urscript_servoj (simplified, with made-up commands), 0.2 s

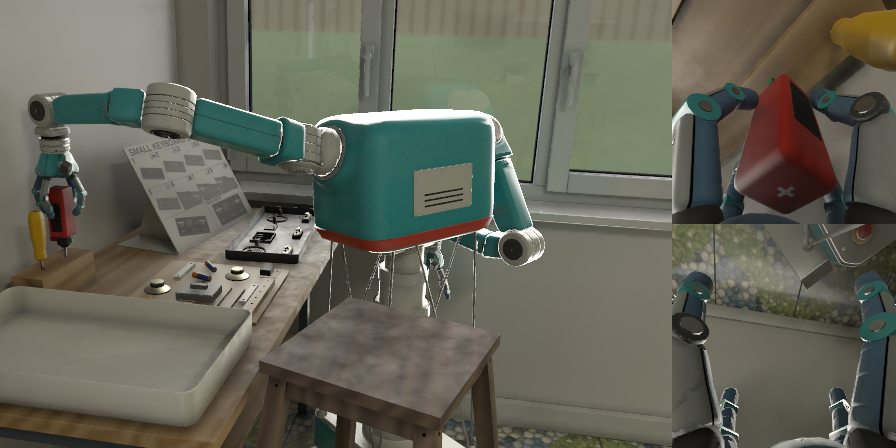R joints -31 6 -16 133 0 -98 0, 152 -253 553, -2 2 -100, 99 13 -2, 126, tips 0 -73 123, 72 0 123, 0 72 123, -72 0 123. L joints 72 113 -81 71 -68 84 106, 314 730 907, 0 1 -100, -68 74 1, 56, tips 0 35 123, 35 0 123, 0 -35 123, -35 0 123. Torso joints 312. Base. Camera -1111 1072 1291, 76 -58 -29, -60 -80 3
right: servoj([-0.5447, 0.1061, -0.2799, 2.3128, 0.0050, -1.7048, 0.0072])
right: rq_move(0)
right: set_thumb([0.000, -0.073, 0.123])
right: set_index([0.072, 0.000, 0.123])
right: set_middle([0.000, 0.072, 0.123])
right: set_ring([-0.072, 0.000, 0.123])
left: servoj([1.2596, 1.9697, -1.4218, 1.2382, -1.1856, 1.4748, 1.8559])
left: rq_move(142)
left: set_thumb([0.000, 0.035, 0.123])
left: set_index([0.035, 0.000, 0.123])
left: set_middle([0.000, -0.035, 0.123])
left: set_ring([-0.035, 0.000, 0.123])
set_torso([0.312])
set_base([0.000, 0.000, 0.0000])

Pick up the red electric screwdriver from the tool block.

left: servoj([1.2535, 1.9681, -1.4267, 1.2388, -1.1811, 1.4643, 1.8534])
left: rq_move(141)
set_base([0.000, 0.000, -0.0002])
